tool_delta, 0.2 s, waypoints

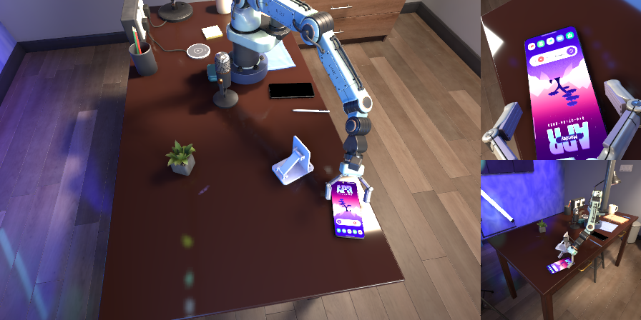R 276 657 291, -8 70 -71, -99 0 11, 90. Camera 677, -2 84 54, 100 2 0

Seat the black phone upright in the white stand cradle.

R506500516501500499500
